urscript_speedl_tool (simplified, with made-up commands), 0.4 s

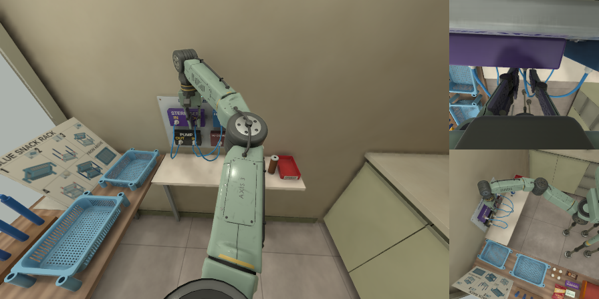R -133 330 614, 0 100 4, 100 0 -1, 20. Base. Head -16 38. Camera 569, 0 61 79, 100 0 0

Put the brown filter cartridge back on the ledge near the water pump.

speedl(in_tool([-0.029, 0.025, -0.068, 0.00, 0.01, 0.00]), a=5)
rq_move(212)
set_base([0.000, 0.000, 0.000])
set_head([0.00, 0.00])
